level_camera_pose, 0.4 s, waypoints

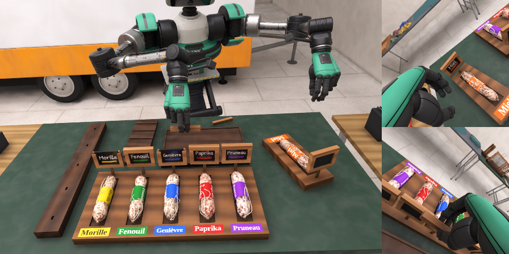R -44 472 679, -2 100 -1, -2 -1 -100, 9, tips 15 34 124, 24 58 125, 6 58 125, -10 43 56, -22 42 50. L 391 436 781, 0 100 -1, 1 1 100, 23, tips 15 -28 124, 24 -66 125, 6 -66 125, -10 -40 66, -22 -39 60. Base. Camera 1485, -3 57 82, 100 5 0
R489618420498600499498499400009t500500500i500500500m500500500r500500500l500500500 L598609445500600499501501600023t500500500i500500500m500500500r500500500l500500500 B500500500

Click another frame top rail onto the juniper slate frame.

R478625410498600498498498400000t503522491i498489496m499489495 Lt501500500m499501500
